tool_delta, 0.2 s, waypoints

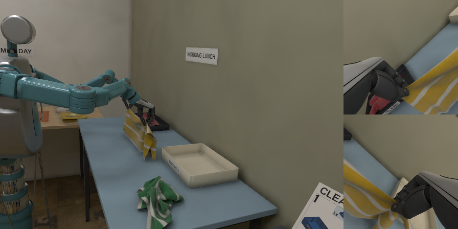R -102 368 1282, 10 99 4, 92 -11 38, 0, tips 16 33 124, 22 47 124, 7 47 125. L -245 369 1633, 10 99 4, -92 11 -38, 0, tips 14 -36 125, 20 -49 125, 5 -50 125. Base. Camera 551, 1 24 97, 100 -5 0

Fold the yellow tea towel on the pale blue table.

R482510468493500500500t501527490i497484492m498492496 L518490468506500500501t504471488i499518492m500508495 B500500500
